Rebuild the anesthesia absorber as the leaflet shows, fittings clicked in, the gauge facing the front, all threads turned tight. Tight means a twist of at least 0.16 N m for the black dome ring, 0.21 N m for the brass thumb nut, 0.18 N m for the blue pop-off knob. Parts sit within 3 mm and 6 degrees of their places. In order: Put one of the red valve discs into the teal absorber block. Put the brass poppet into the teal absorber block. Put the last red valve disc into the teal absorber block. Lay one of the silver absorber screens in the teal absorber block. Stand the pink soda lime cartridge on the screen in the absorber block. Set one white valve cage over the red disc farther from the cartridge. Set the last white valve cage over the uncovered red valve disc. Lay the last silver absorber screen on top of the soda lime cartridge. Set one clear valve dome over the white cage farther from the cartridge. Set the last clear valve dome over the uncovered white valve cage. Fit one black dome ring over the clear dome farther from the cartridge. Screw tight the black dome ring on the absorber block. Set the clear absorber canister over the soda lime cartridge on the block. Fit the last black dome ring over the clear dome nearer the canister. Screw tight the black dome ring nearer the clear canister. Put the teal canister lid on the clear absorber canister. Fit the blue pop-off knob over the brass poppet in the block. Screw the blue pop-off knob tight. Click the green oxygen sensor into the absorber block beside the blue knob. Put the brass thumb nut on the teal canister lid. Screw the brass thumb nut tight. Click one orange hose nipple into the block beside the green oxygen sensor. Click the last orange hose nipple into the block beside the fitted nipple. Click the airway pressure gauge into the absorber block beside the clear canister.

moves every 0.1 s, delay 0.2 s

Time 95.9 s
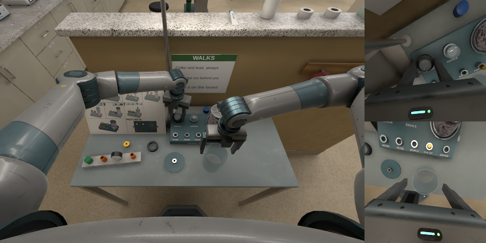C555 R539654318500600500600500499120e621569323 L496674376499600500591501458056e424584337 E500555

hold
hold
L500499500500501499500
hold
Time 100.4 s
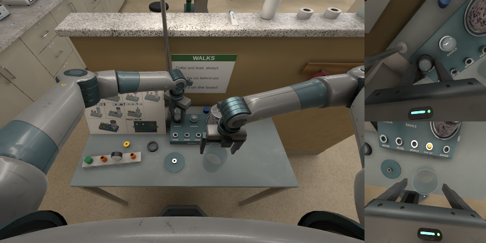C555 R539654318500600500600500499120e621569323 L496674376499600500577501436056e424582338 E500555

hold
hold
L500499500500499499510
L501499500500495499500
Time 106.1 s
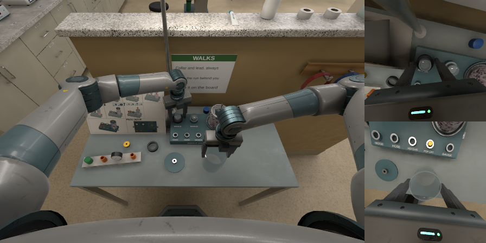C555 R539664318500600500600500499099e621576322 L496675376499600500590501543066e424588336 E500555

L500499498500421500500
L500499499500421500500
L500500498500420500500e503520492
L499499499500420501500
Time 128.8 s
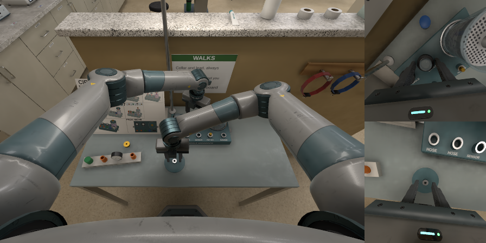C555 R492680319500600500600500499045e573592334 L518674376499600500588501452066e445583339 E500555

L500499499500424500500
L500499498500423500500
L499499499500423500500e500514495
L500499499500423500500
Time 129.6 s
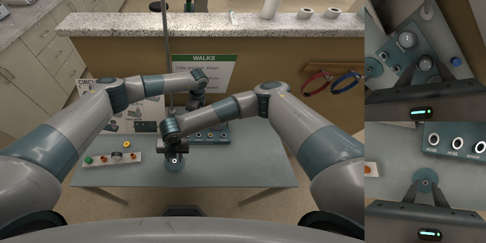C555 R492680319500600500600500499045e573592334 L518674376500600499536501593066e445589337 E500555

L500499499501424500500
L499499498500424500500
L499499499500423500500e502517492
L500499499500423500500
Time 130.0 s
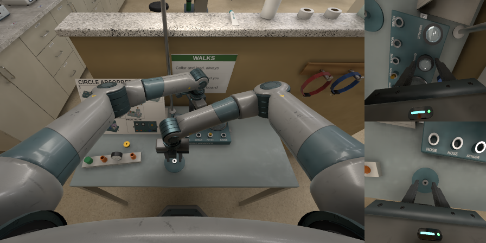C555 R492680319500600500600500499045e573592334 L518674376500600499454501589066e445593335 E500555

L500500499500423501500
L500499499500423501500
L500499499500423501500
L500499499500423501500
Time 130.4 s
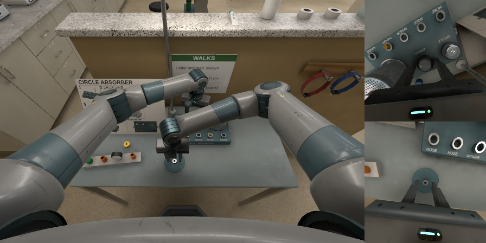C555 R492680319500600500600500499045e573592334 L518674376501600499403501523066e445598333 E500555

L500499499500423500500
L500499499501424501500
L500499498501428501487e509519489
L500499498500448501500
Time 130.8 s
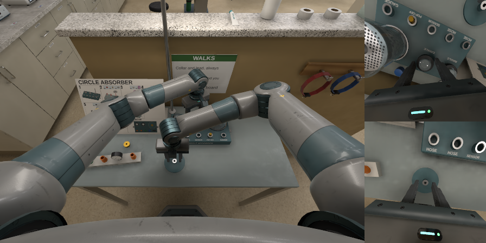C555 R492680319500600500600500499045e573592334 L518674376501600500419500441066e446603330 E500555

L499500498500475500500
L499500498500512500500
L499500498500543500496
L499500498500564500500
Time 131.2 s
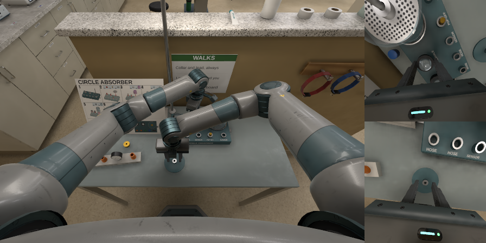C555 R492680319500600500600500499045e573592334 L518674376500600501459501409056e448608327 E500555

L499500498500574500500
L499500498500577500500
L499500498500578500500
L499500498500578500500
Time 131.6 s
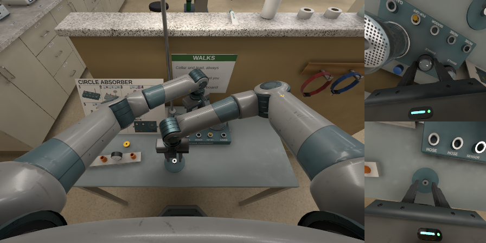C555 R492680319500600500600500499045e573592334 L518674376500600500412500453056e446604330 E500555

L499500498500578500500
L499500498500578500500
L499500498500577500500
L499500498499577500500
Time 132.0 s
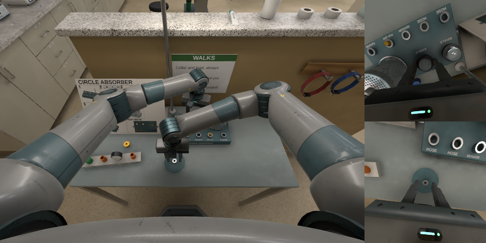C555 R492680319500600500600500499045e573592334 L518674376500600500407500536056e445598333 E500555

L499500498499577500500e502489504
L499500498500577500500
L499500498500577500500
L499499498499577500500
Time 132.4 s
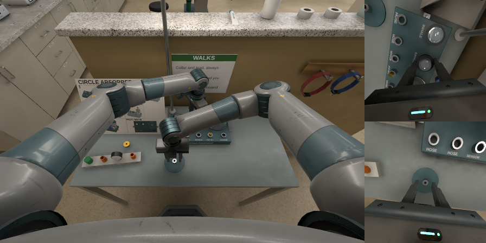C555 R492680319500600500600500499045e573592334 L518674376500600500466500594056e445593335 E500555

L499499498500577500500
L499499498500577500500
L499499499500577500500
L499499499500577500500
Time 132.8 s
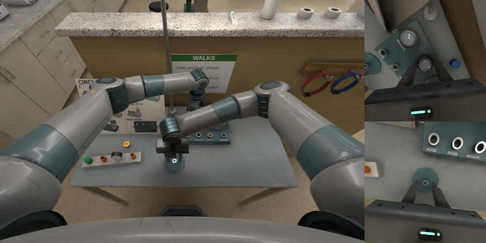C555 R492680319500600500600500499045e573592334 L518674376500600500549500587056e445589336 E500555

L499499499500577500500
L499499499500577500500
L499499499500577500500
L499499499500577500500
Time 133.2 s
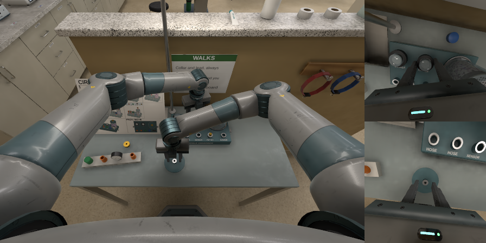C555 R492680319500600500600500499045e573592334 L518674376500600500598500520056e445586338 E500555

L499499499500573500500
L499499499500553500500
L499499499500530500500
hold
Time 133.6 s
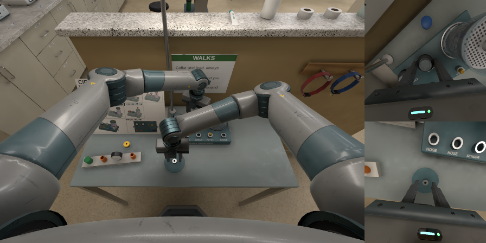C555 R492680319500600500600500499045e573592334 L518674376500600500581500441056e445582339 E500555

hold
hold
hold
R500511499500500500487 L499499499500500500510
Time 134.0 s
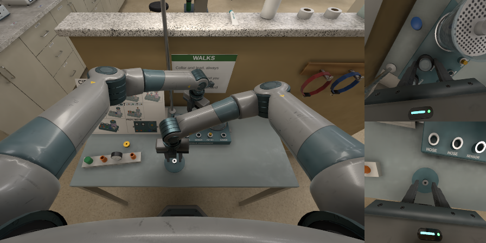C555 R492680319500600500600500499045e573592334 L518674376500600500570500428056e445582339 E500555

R500520499 L499499499500495500500
R500521499 L499499499500475500500
R499514499 L500499499500452500500
L500499498500434500500e500511496
R500502499500500500488 L500499498500426500500
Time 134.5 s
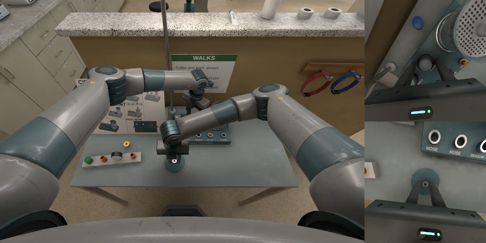C555 R493684319500600500600500499032e573595333 L518674376500600500575500433066e445582339 E500555

R500500499 L500499498500423500500
L500499499500422500500
L500499499500421500500
L499499499500421501500
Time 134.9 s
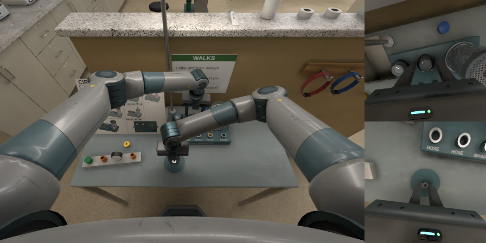C555 R492686319500600500600500499021e572596333 L518674376500600500600500503066e445585338 E500555

L500499499500421501500
L500499499500422500500
L500499499500422500500e501515494
L500499499500422500500
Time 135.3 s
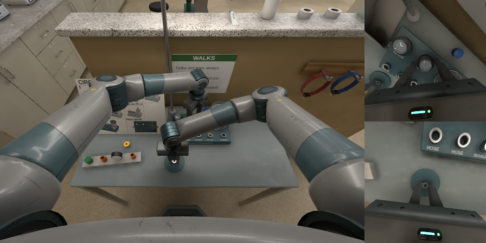C555 R492686319500600500600500499022e572596333 L518674376499600499561501579066e445588337 E500555

L500500498500422500500
L500499499500421501500
L500499498500421501500
L500499499500421501500
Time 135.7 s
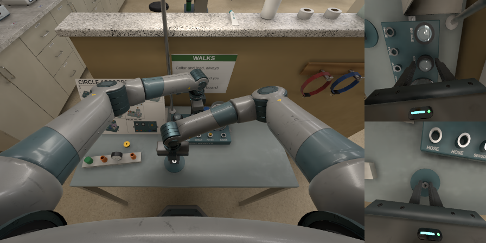C555 R492686319500600500600500499022e572596333 L518674376500600499479501598066e445592335 E500555

L500499499500422500500
L499499499501422500500e503518492
L499499500501422501500
L499499499500422501500
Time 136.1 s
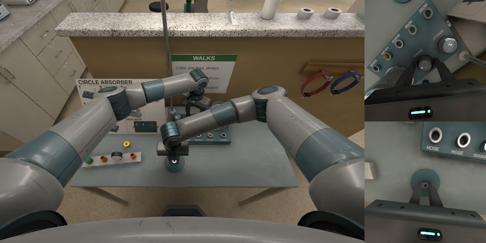C555 R492686319500600500600500499022e572596333 L518674376500600499411501546066e445597333 E500555

L500499499500422500500
L500500498500422500500
L500499499500421500500
L500499499500425501487
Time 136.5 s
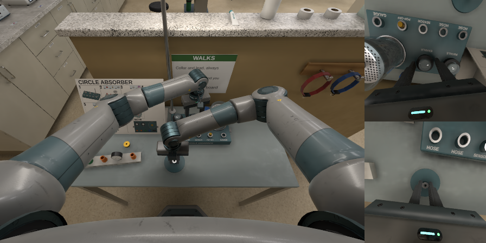C555 R492686319500600500600500499022e572596333 L518674376501600500407500462066e446602331 E500555

L500499499500446501500
L500499499500474501500
L500500498500512500500
L500500498500542500500
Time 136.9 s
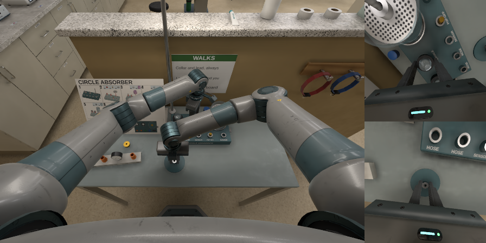C555 R492686319500600500600500499022e572596333 L518674376501600500464500407056e448607327 E500555

L500500498500562500496
L500500498500571500500e497486508
L499500498500574500500
L499500498500575500500
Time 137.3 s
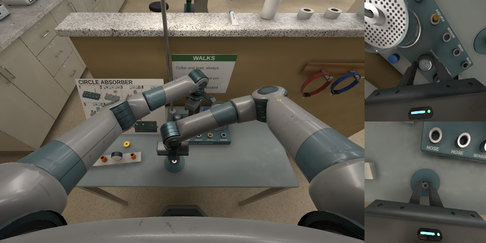C555 R492686319500600500600500499022e573596333 L518674376500600500439500421056e447605329 E500555

L499500498500575500500
L499499498500575500500
L499499498500575500500
L499499498500575500500
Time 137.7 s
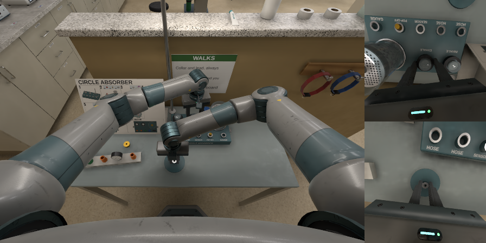C555 R492686319500600500600500499022e572596333 L518674376500600500400500491056e446600332 E500555

L499499498500575500500
L499499498499574500500
L499499498499574500500
L499499498499574500500
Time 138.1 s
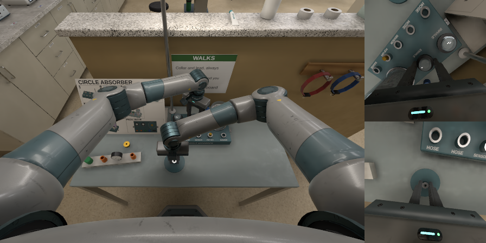C555 R492686319500600500600500499022e572596333 L518674376500600500426500568056e445595334 E500555

L498499498500575500500
L498499498500575500500
L498499498500575500500
L498499499500575500500
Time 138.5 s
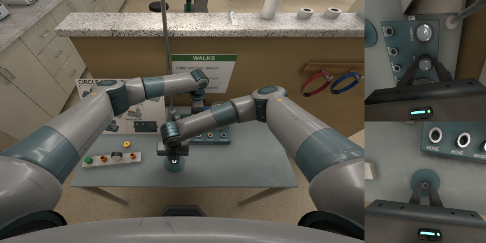C555 R492686319500600500600500499022e572596333 L518675376500600500500500600056e445591336 E500555

L498499499500575500500e504493503
L498499499500573500500
L499499499500564500500
L499499499500554500500
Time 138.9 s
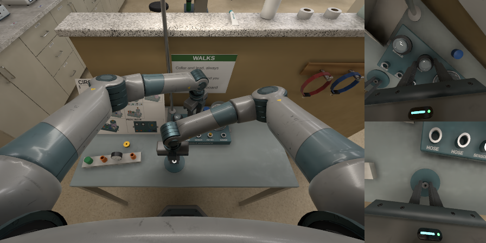C555 R492686319500600500600500499022e572596333 L518675376500600500574500567056e445587337 E500555

L499499499501546500500
L499499499501541500500
L499499499500530500500
hold
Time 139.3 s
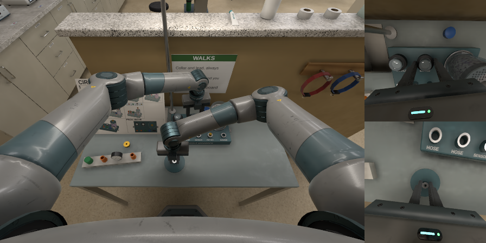C555 R492686319500600500600500499022e572596333 L518675376500600500600500509056e445585338 E500555

hold
hold
hold
hold
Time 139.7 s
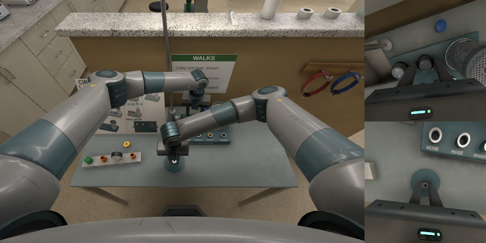C555 R492686319500600500600500499022e572596333 L518675376500600500599500484057e445584338 E500555

L499499499501502501510
hold
L500498499500502500500
L500496499500502500500
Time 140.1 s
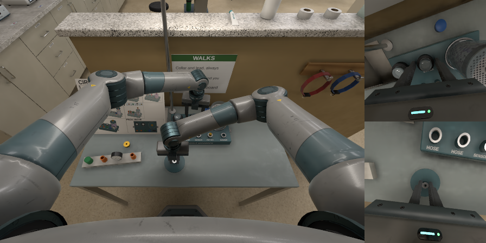C555 R492686319500600500600500499022e572596333 L518675376499600500598501483066e445584338 E500555

L500486499
L499475499
L499467498
L495466496
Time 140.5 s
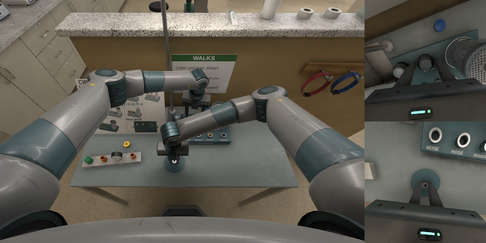C555 R492686319500600500600500499022e572596333 L518673376499600500598501481066e445583339 E500555

L483473489
L469480482
L454486475500499500500
R500498500 L444489471
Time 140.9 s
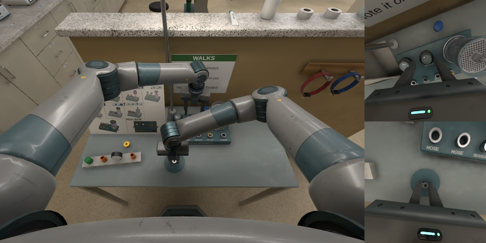C555 R492686319500600500600500499022e572596333 L515663374499600501598501481066e441578340 E500555

R503488501 L439491469499498500500
R508475504 L437492468
R515459509 L436492467
R523448513 L436492467499499500480
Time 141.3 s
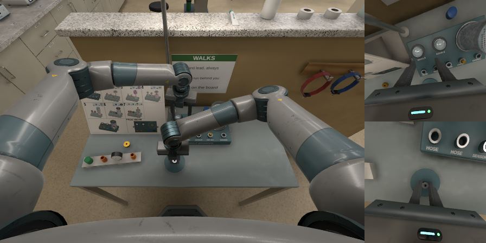C555 R493685319500600500600500499022e573595333 L498660366500600501598501482066e422575339 E500555

R527442516 L436493466499498500500
R530440518 L437493467
R531441519 L437493467
R534443522 L437493467500499501500
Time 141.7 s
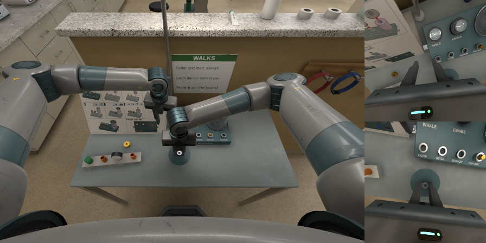C555 R500669324500600500600500499022e580585336 L478658356500600501599500484046e400573333 E500555

R536446526 L436495467500498501500
R539450530 L436497468
R541456534 L436500469499498500500
R544462537 L436503470499497500500
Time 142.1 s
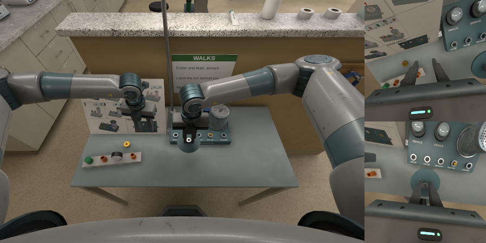C555 R511651331500600500600500499022e593571336 L457656346500600501599500485046e380571322 E500555

R546469541 L436506470
R547474544 L436509471500496501500
R547479547501500500500 L436513472500496501500
R548483548 L436516473500496501500
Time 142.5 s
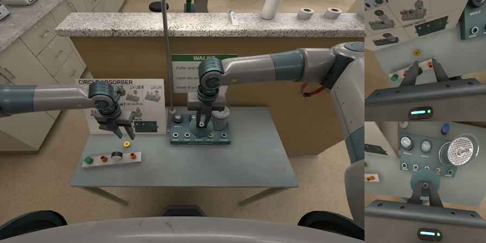C555 R525639344500600499600500499022e607561333 L436657336500600501599500488046e362569306 E500555

R547487549 L437518475500496500500
R546492549e519492489 L437520475500496500500
R540498545e512494493 L437521475500495500500
R533502539 L438521476500495501500e479490452
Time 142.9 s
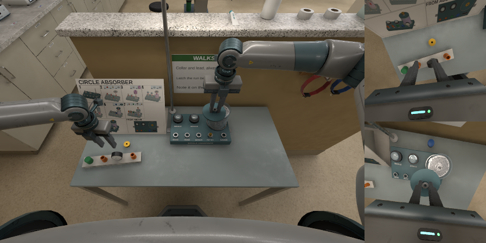C555 R540634360500600500600500499022e617556328 L415662328500600500600500492046e349567287 E500555

R522503525 L443519478500495501500
R512501513 L452516481
L468511487
L483505492500499500500
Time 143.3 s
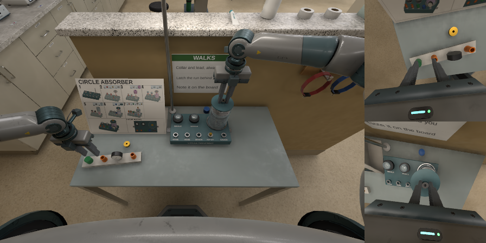C555 R550634371500600500600500499022e621554326 L396669321500600500600500498046e341564270 E500555

hold
hold
hold
hold
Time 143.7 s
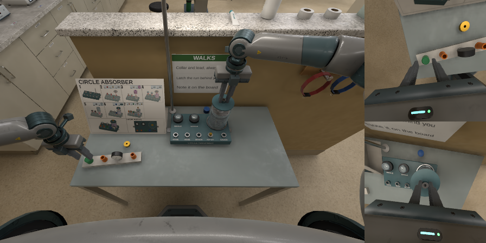C555 R550635372500600500600500499022e621555326 L390671319500600500600500499046e339563264 E500555

hold
L502499499
L503499499
R501499499
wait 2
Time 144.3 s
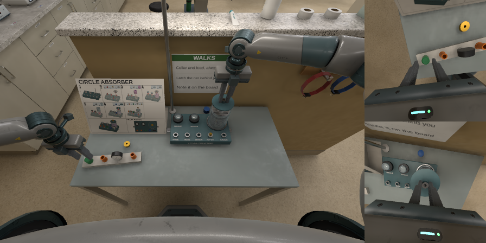C555 R550635372500600500600500499022e621555326 L390671319500600500600500499046e339563264 E500555

hold
R501504499
R501509499
R501514499
R501515499
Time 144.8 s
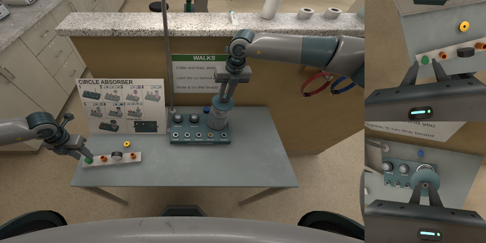C555 R550635372500600500600500499022e621555326 L390671319500600500600500499046e339563264 E500555

R501516499
R501516498
R501516498
R501514499
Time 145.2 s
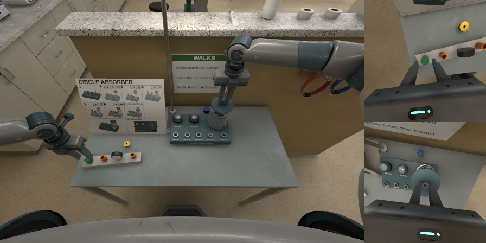C555 R550640372500600500600500499022e620557326 L390671319500600500600500499046e339563264 E500555

R501510499
hold
hold
hold
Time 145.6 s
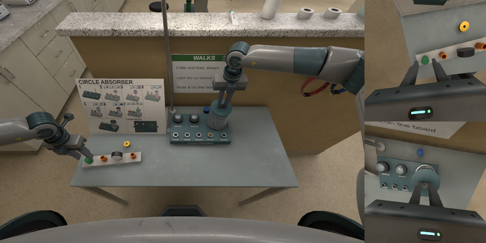C555 R550645372500600500600500499022e620560326 L390671319500600500600500499046e339563264 E500555

R501500499500501500513
hold
hold
R501497499500502500500
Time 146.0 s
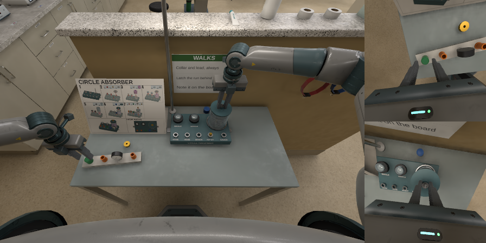C555 R550646372500600500600500499034e620561326 L390671319500600500600500499046e339563264 E500555

R501486498
R501474497
R502464493
R503461491
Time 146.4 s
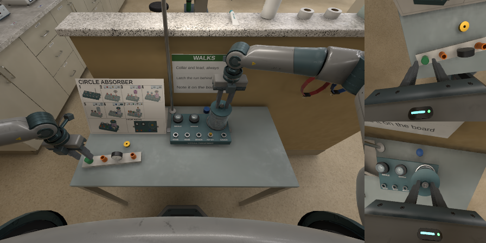C555 R550644372500600500600500497035e620560326 L390671319500600500600500499046e339563264 E500555

R505470501500499500500
R504485516
R502506534
R499524547500499500500 L501499500
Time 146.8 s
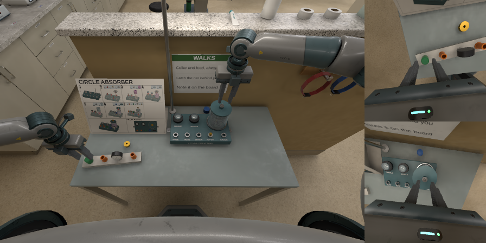C555 R551633372500600500600500497035e622555325 L390671319500600500600500499046e339563265 E500555

R494540549500499500500
R490551545
R486559536501499500500
R484564530
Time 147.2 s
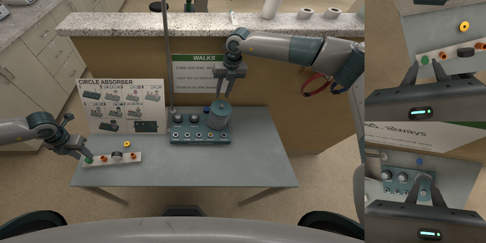C555 R550641385500600499600500498035e615558329 L390671319500600500600500499046e339563264 E500555

R482567524
R481567520501500500518
R482562516
R484552513
